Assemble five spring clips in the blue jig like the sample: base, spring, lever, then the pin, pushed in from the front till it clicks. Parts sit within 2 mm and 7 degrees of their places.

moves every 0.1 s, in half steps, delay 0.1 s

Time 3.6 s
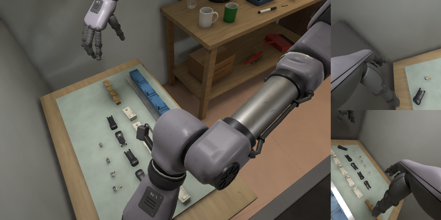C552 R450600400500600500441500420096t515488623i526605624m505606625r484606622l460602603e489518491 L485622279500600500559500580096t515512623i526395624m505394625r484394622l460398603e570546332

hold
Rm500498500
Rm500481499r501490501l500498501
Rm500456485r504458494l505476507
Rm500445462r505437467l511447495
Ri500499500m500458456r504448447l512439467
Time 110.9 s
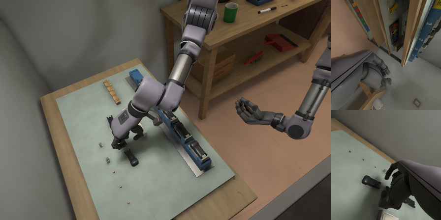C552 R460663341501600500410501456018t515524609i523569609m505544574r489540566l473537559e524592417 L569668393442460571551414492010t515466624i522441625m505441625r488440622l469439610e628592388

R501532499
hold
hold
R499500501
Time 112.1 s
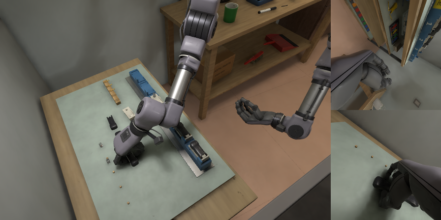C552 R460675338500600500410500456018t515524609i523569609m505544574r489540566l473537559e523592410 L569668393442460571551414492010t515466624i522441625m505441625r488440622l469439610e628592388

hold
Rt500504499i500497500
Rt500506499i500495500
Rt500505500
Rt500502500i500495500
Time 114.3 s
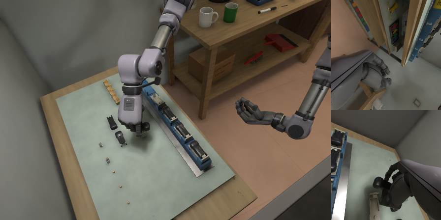C552 R471657360499600499506499400010t515528608i522562610m505544563r488542556l473539552e504581452 L569668393442460571551414492010t515466624i522441625m505441625r488440622l469439610e628592388

R521502553499418499500
R522502555500418497500
R521500553500418497500
R521502553500418497500
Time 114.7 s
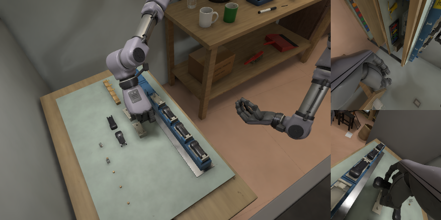C552 R476657371500600498561498421010t515528608i522562610m505545562r488543555l472539551e494576453 L569668393442460571551414492010t515466624i522441625m505441625r488440622l469439610e628592388

R519502555501416499500
R519502555501416499500
R522502555501416499500
R521502553501418499500
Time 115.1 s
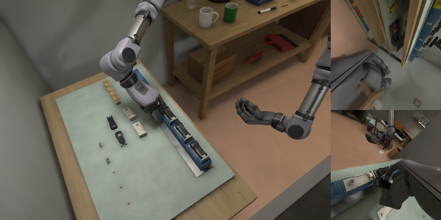C552 R480657381502600498593498463010t515528608i522562610m505545562r488543555l472539551e493576450 L569668393442460571551414492010t515466624i522441625m505441625r488440622l469439610e628592388

R522502552501420499500
R519504546503430500500
R513506535503446500500
R509504522503466500500
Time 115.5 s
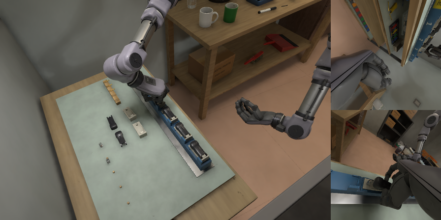C552 R485657392503600498598497519010t515528608i522562610m505545562r488543555l472539551e499580447 L569668393442460571551414492010t515466624i522441625m505441625r488440622l469439610e628592388

R502502510503484500500
hold
hold
hold
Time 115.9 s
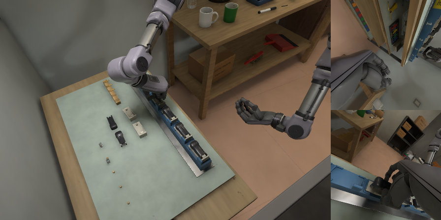C552 R486657395504600500594497535010t515528608i522562610m505545562r488543555l472539551e502582446 L569668393442460571551414492010t515466624i522441625m505441625r488440622l469439610e628592388

R497512503501502504500
R496522504502500507500
R497524503
R499520501
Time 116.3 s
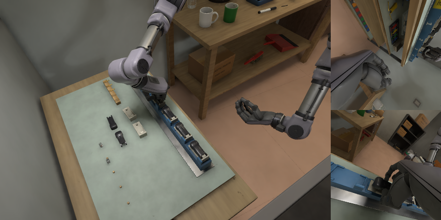C552 R485660395501600501594498535010t515528608i522562610m505545562r488543555l472539551e503583445 L569668393442460571551414492010t515466624i522441625m505441625r488440622l469439610e628592388

hold
hold
hold
hold
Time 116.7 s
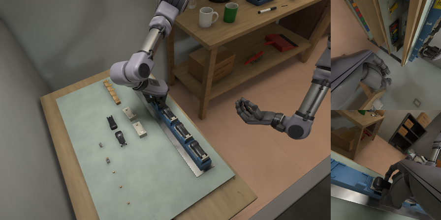C552 R485662396501600501594499535010t515528608i522562610m505545562r488543555l472539551e504584444 L569668393442460571551414492010t515466624i522441625m505441625r488440622l469439610e628592388

Rt501504499i500496498
Rt500501500i500499500
Rt500499500i500501500
hold
Rt500499500i500501500
Rt500498500i500501500
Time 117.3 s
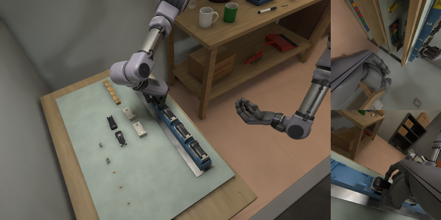C552 R485662396501600501594499535012t515527608i522563610m505545562r488543555l472539551e504584444 L569668393442460571551414492010t515466624i522441625m505441625r488440622l469439610e628592388

Rt500496500i500503500
Rt500497500
Rt500499500i500503500m500499504r500499503l500499503
Rt500502500m500498507r500498506l500499504
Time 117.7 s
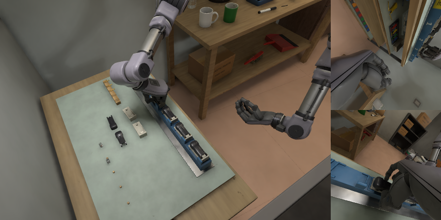C552 R485662396501600501594499535017t515523608i523567610m505544563r488542556l472539552e504584444 L569668393442460571551414492010t515466624i522441625m505441625r488440622l469439610e628592388

R499488499500506500500m500498508r500497507l501498505
R497460500501514501500m500500506r500498506l500499505
R493448504503532503500t501502500i500496500m500501505r500500505l500499504
R487466507506564506500t500504500i499495500m500501504l500500503
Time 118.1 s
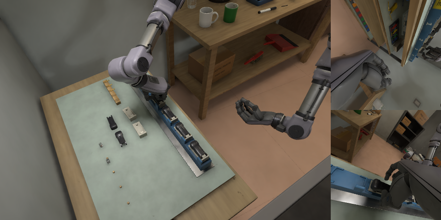C552 R485657395500600501596500528015t515525608i523567610m505543571r489540563l473537557e502582447 L569668393442460571551414492010t515466624i522441625m505441625r488440622l469439610e628592388

R483488509509588506500i499495500r500500502
R482500510509596506500t500503500i500495500m500500501
R480502512506598506500t500502500
R476502513503598508500t500502500
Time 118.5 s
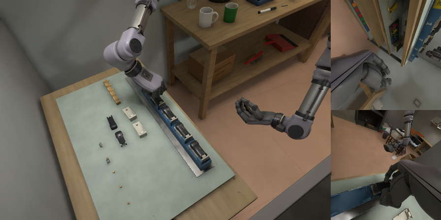C552 R481654398498600509594505467008t515529608i522561610m505544574r489540566l473537560e491570460 L569668393442460571551414492010t515466624i522441625m505441625r488440622l469439610e628592388

R473502516502598510500t500503500
R473504516500598511500t500499500
R472504517499598513500t501502499i500497498m500500499r500500499l500500499
R471502516497590511500t500501500i500500499m500500499r500501500l500501500
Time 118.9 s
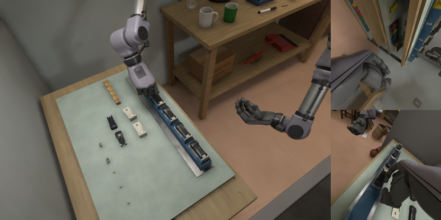C552 R476655401498599513549512414006t515531608i522560610m505543574r489540566l473537560e487556473 L569668393442460571551414492010t515466624i522441625m505441625r488440622l469439610e628592388

R471502516496588513500t500501500i500499500m500500499l500501500
R471502519495584514500t500503499i500498499m500500499r500500499l500500499
R473504519495582514500t501505498i500495498m500500497r500500497l500500497
R471504519493582513500t500501501i500501501m500500501r500499500l500499500
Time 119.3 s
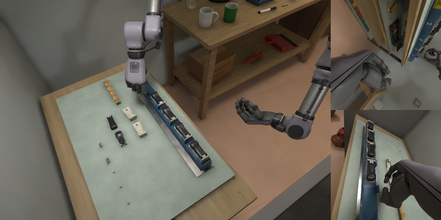C552 R469655405498599512488512401002t516533608i522557608m505544573r489540565l473538559e496555481 L569668393442460571551414492010t515466624i522441625m505441625r488440622l469439610e628592388

R471504519493580513500
R469504520493582513500r500500502
R465504522492588514500t500499500
R461504523489596517500i500501500
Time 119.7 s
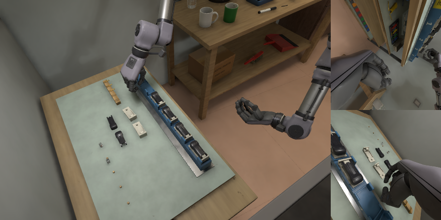C552 R463656409497600509433504426002t516534609i522559610m505543574r489540566l473537559e508560484 L569668393442460571551414492010t515466624i522441625m505441625r488440622l469439610e628592388

R462506525488596516500
R459506525487598513500
R458504526489598511500
R457502528489598511500
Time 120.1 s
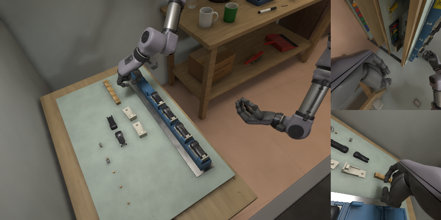C552 R453656414492600504400492496003t516533608i522559610m505544574r489540566l473537559e516571476 L569668393442460571551414492010t515466624i522441625m505441625r488440622l469439610e628592388

R457504528490598510500
R457506528490596507500
R455504526490596504500
R454508528490596504500
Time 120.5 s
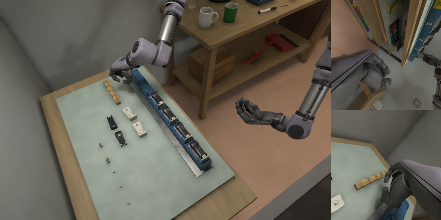C552 R445657419488599502417489555003t516533608i522560610m505544574r489540566l473537559e514577468 L569668393442460571551414492010t515466624i522441625m505441625r488440622l469439610e628592388

R454520528492594503500
R462536522493578502500
R478550512497548500500
R494548506
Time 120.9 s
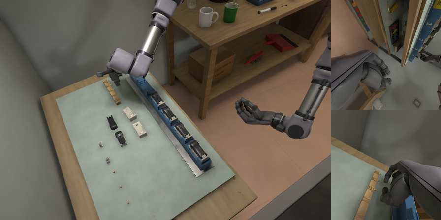C552 R435664424488599502465494594003t516533608i522560610m505544574r489540566l473537559e503582450 L569668393442460571551414492010t515466624i522441625m505441625r488440622l469439610e628592388

R503528503501504499500
hold
hold
hold
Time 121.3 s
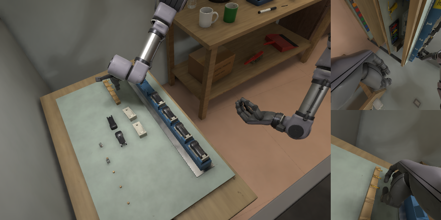C552 R436668424488599503467493594003t516533608i522560610m505544574r489540566l473537559e504583447 L569668393442460571551414492010t515466624i522441625m505441625r488440622l469439610e628592388

R494510492501498501500
R487518485
R490520485499498501500
R494514494
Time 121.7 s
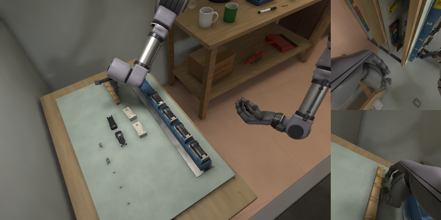C552 R434670422488599503466493594003t516533608i522560610m505544574r489540566l473537559e504584443 L569668393442460571551414492010t515466624i522441625m505441625r488440622l469439610e628592388

R499510501
hold
hold
hold
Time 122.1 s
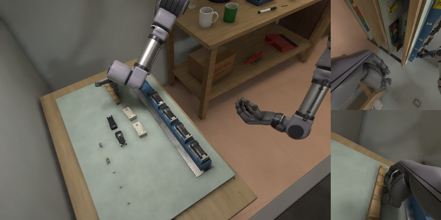C552 R434672422487599503466493594003t516533608i522560610m505544574r489540566l473537559e504585441 L569668393442460571551414492010t515466624i522441625m505441625r488440622l469439610e628592388

Rt500502500i500498500
Rt500505500i500495500
hold
Rt500504500i500495500
Rt500503500i500495500
Rt499500500i500495500
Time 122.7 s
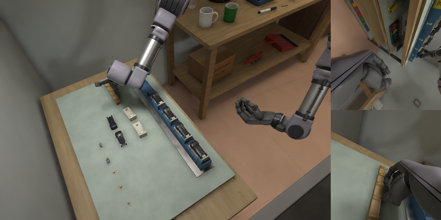C552 R434672422487599503466493594000t516538608i522555610m505544574r489540566l473537559e504585441 L569668393442460571551414492010t515466624i522441625m505441625r488440622l469439610e628592388

Rt500500499i500498498
R501496499t501504497i500496496m500500497r500500497l500501498
R501488499t501505497i500496496l500500497
R504460501t501506498i499493496m500500497r500500497
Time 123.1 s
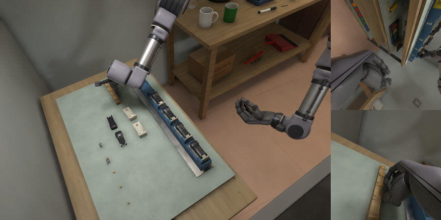C552 R434671422487599503466493594000t516538608i521554610m505544573r489540564l473538558e504584442 L569668393442460571551414492010t515466624i522441625m505441625r488440622l469439610e628592388

R514434503499500499500m500500497r500500497l500500498
R545424494494500494500t501506497m500500497l500500498
R576432479489502489500t501507497m500500497r500500497l500500498
R603458463483502483500m500500497r500500497l500500498
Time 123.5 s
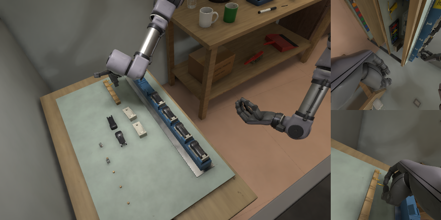C552 R438659421489599501466495594000t515538608i521553610m505544569r489540561l473538555e503580453 L569668393443460571551414492010t515466624i522441625m505441625r488440622l469439610e628592388

R615484453478502482500
R624500450477502481500m500500497r500501497l500501498
R622502451477502481500
R621502450477502481500m500500497
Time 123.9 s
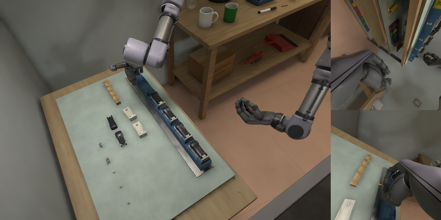C552 R461654412500599487467512594000t515538608i521553610m505544566r488540558l473538553e512580461 L569668393443460571551414492010t515466624i522441625m505441625r488440622l469439610e628592388

R619504449477502481500m500501498r500501499l500501499
R619506449477502481500
R611510452478502482500
R570528465486502489500
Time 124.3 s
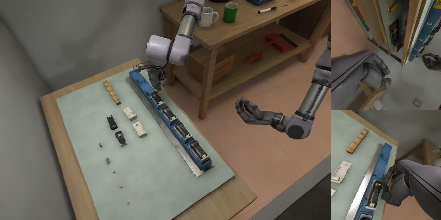C552 R488654401513595471472532590000t515538608i521553610m505544563r488542556l473539552e530584461 L569668393443460571551414492010t515466624i522441625m505441625r488440622l469439610e628592388

R528542477491500494500r500501500l500501499
R505532489
hold
hold
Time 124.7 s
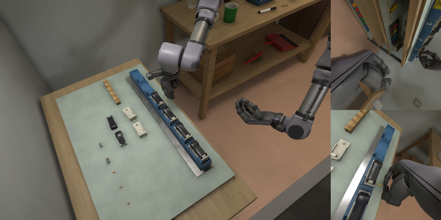C552 R497661395518592464474540588000t515538608i521553610m505545563r488543556l472540551e539586456 L569668393442460571551414492010t515466624i522441625m505441625r488440622l469439610e628592388

hold
R497500500496500504500
R497500500493500510500
R497500500493500513500
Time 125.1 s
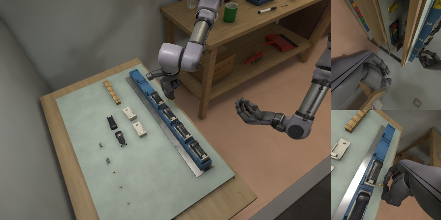C552 R497661395516591462473541587000t515538608i521553610m505545563r488543556l472540551e541586457 L569668393442460571551414492010t515466624i522441625m505441625r488440622l469439610e628592388

R494500497495500511500
R491500494496500507500
R491500494
hold
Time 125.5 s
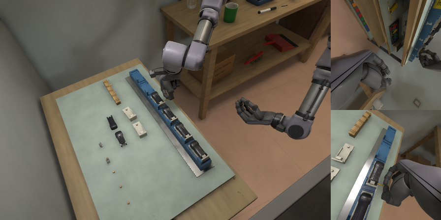C552 R496661395510591459470542586000t515538608i521553610m505545563r488543556l472540551e543585458 L569668393442460571551414492010t515466624i522441625m505441625r488440622l469439610e628592388

hold
hold
R494500497
R490500493500502500500
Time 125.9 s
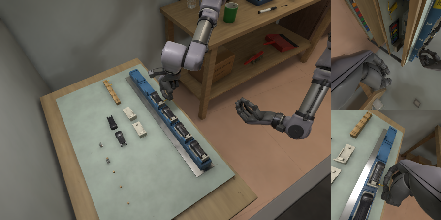C552 R495661394510591459470542586000t515538608i521553610m505545563r488543556l472540551e542586458 L569668393442460571551414492010t515466624i522441625m505441625r488440622l469439610e628592388

R489500492
R491500494
R493498496
hold
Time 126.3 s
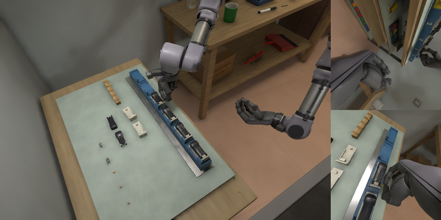C552 R494661393510591459471542586000t515538608i521553610m505545563r488543556l472540551e540586457 L569668393442460571551414492010t515466624i522441625m505441625r488440622l469439610e628592388

hold
hold
Rt501503498i500496498
Rt499500500i500499500
Rt500499500i500501500
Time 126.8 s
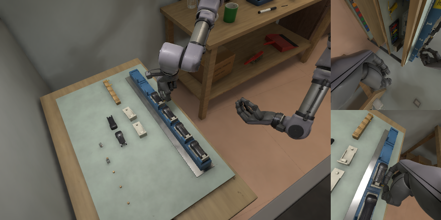C552 R493661393510591459471542586000t515538609i521553610m505545563r488543556l472540551e540586457 L569668393442460571551414492010t515466624i522441625m505441625r488440622l469439610e628592388

Rt500499500
Rt500498500i500502500
Rt500496500i500505500m500499504r500499504l500499503
Rt500497500m500500506r500498506l500499504
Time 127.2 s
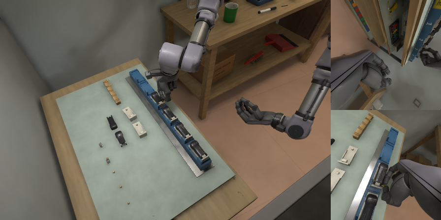C552 R493661393510591459471542586000t515536609i522555610m505544564r488543557l472540551e540586457 L569668393442460571551414492010t515466624i522441625m505441625r488440622l469439610e628592388

Rm500500506r500497507l500499504
Rt501500500m500500506r500499505l500499505
Rm500499505r500499504l500499504
R503500503t500498500i500503500l500499504
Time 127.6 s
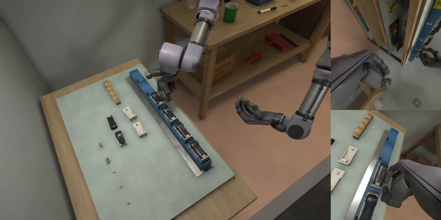C552 R493661393510591459471542586002t515534609i522558610m505544571r489540564l473538557e540586457 L569668393442460571551414492010t515466624i522441625m505441625r488440622l469439610e628592388

R510500507t500494500i501506500m500500502
R517498503507498484500t500491500i501509499
R524496490521494459500t500492500
R517492477523492456500
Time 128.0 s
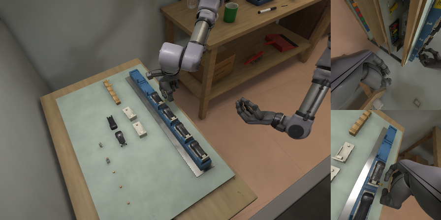C552 R496661394518591463474541587012t515528608i523566609m505544574r489540566l473538559e540586457 L569668393442460571550414492010t515466624i522441625m505441625r488440622l469439610e628592388

R514492474514494474500i500502500
R512498484
hold
R500500497
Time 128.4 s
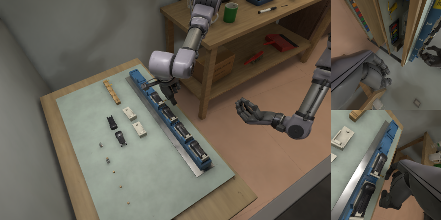C552 R500660390534590472477537590016t515525608i523568609m505544574r489540566l473538559e534590448 L569668393442460571551414492010t515466624i522441625m505441625r488440622l469439610e628592388

hold
hold
R496498496501500499500
R490498493
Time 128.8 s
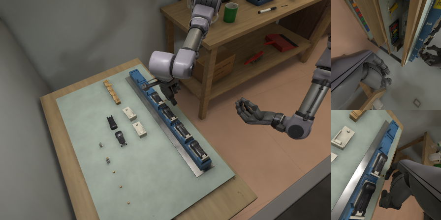C552 R500659390534590472477537590016t515525608i523569609m505544574r489540566l473538559e534590447 L569668393442460571551414492010t515466624i522441625m505441625r488440622l469439610e628592388

R486500492
R487502493
R486500492
R483498489
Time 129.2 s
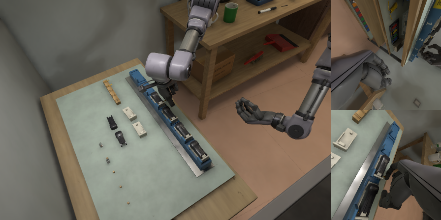C552 R497660388534590472477537590017t515525608i523569609m505544574r489540566l473538559e531590446 L569668393442460571551414492010t515466624i522441625m505441625r488440622l469439610e628592388

R481498488i500499500
R481496488
R484496490
hold
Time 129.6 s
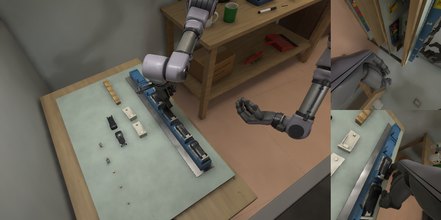C552 R495659387535590472478536590017t515524608i523570610m505544574r489540566l473538559e529590444 L570668393442460571550414492010t515466624i522441625m505441625r488440622l469439610e628592388

Ri500498500
hold
R491498494i500497499
R501498501
R513496507499496501500
R507474504497490503500
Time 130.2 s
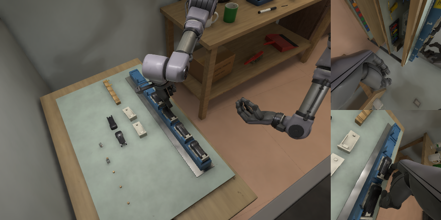C552 R496659387534590472478536590017t515524608i523569610m505544574r489540566l473538559e529590444 L569668393442460571551414492010t515466624i522441625m505441625r488440622l469439610e628592388

R494454497499480507500t500498500i500501500
R469466481499456516500t500495500i500506500
R451492467497434520500
R447508463498424523500
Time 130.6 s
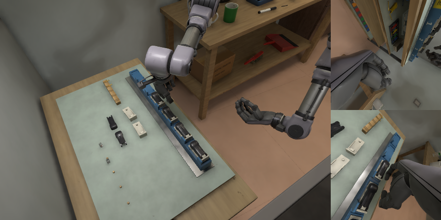C552 R492653385533592479454535582020t515521608i523570609m505544574r489540566l473538559e533591443 L569668393442460571551414492010t515466624i522441625m505441625r488440622l469439610e628592388

R446512464498420525500
R444514463498418528500
R444516463498418528500
R444514463496418527500
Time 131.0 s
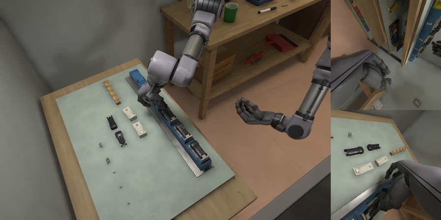C552 R482655379526596492416526548024t515520608i523573609m505544574r489540566l473538559e534592440 L569668393442460571551414492010t515466624i522441625m505441625r488440622l469439610e628592388

R444516466496418527500
R446520467496420527500
R451530470495426526500
R467542479496448518500
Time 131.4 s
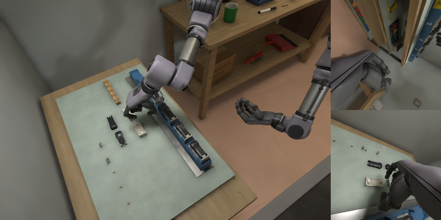C552 R470659371509600501401509491024t515520608i523573609m505544574r489540566l473538559e531591442 L569668393442460571551414492010t515466624i522441625m505441625r488440622l469439610e628592388

R484550490497474509500
R494538497
hold
hold
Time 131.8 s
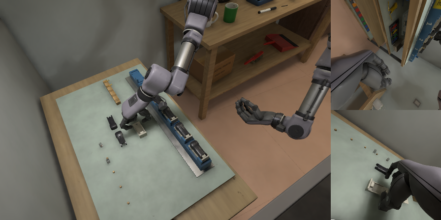C552 R465667368501600501406501467024t515520608i523573609m505544574r489540566l473538559e529591441 L569668393442460571551414492010t515466624i522441625m505441625r488440622l469439610e628592388

hold
R506516494
R510532490499498501500
R510540490
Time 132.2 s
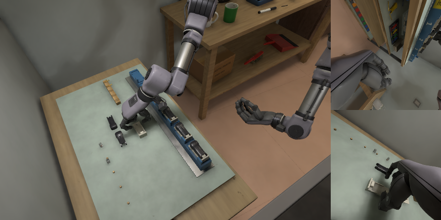C552 R465668368501600500406501467024t515520608i523573609m505544574r489540566l473538559e529591441 L569668393442460571551414492010t515466624i522441625m505441625r488440622l469439610e628592388

R507536496
R503520500
R500506500
hold
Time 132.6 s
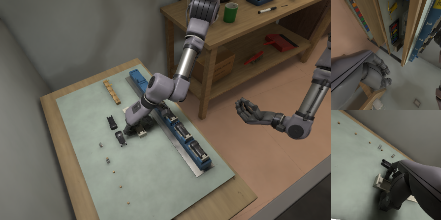C552 R466675367500600500406500466024t515520608i523573609m505544574r489540566l473538559e530592437 L569668393442460571551414492010t515466624i522441625m505441625r488440622l469439610e628592388

hold
Rt500503500i500499500
Rt500506500i499495500
hold
Ri499495500
Ri499495500
